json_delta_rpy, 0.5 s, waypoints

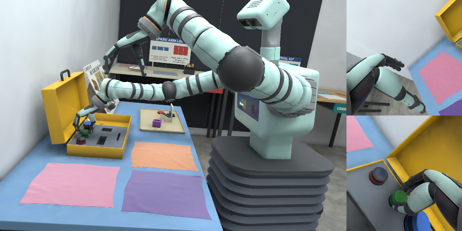R 688 -189 69, 1 -3 -100, 99 11 0, 25, tips 12 19 104, 17 57 105, 3 57 106. L 548 154 372, 0 0 -100, -100 0 0, 81, tips 13 10 103, 18 -89 104, 3 -90 105. Base. Camera 566 955 488, -19 -94 -28, -98 17 11

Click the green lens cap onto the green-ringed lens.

{"right": {"position": {"x": -0.4, "y": 0.0, "z": -7.9}, "rotation": {"roll": 0.0, "pitch": 0.1, "yaw": 0.0}, "grip": 0.12, "thumb": {"thumb_x": 3.0, "thumb_y": 32.0, "thumb_z": -13.0}, "index": {"index_x": -1.1, "index_y": -21.2, "index_z": -8.1}, "middle": {"middle_x": 1.0, "middle_y": -12.0, "middle_z": -5.0}}, "left": {"position": {"x": 0.0, "y": 0.2, "z": 0.1}}, "base": {"forward": 0.1, "left": 0.1, "turn_left": 0.0}}
